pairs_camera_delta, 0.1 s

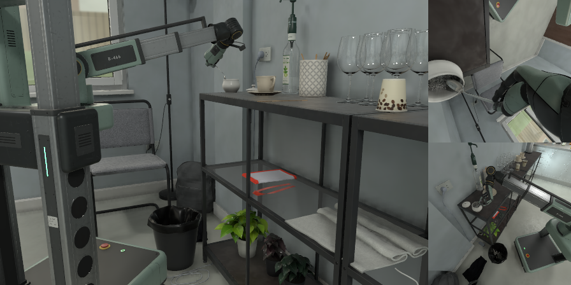R 0 -384 1670, -3 12 99, -76 64 -10, 0, tips 15 39 124, 23 51 125, 5 50 125, -10 43 56. Camera 1022, -1 -98 -20

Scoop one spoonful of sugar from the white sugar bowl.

position x=+7 y=+21 z=+5 rotation rx=+0.0 ry=-0.1 rz=+0.6 thumb thumb_x=+0 thumb_y=+15 thumb_z=-5 index index_x=-2 index_y=-8 index_z=-3 middle middle_x=+0 middle_y=-7 middle_z=-4 ring ring_x=+0 ring_y=+0 ring_z=+0
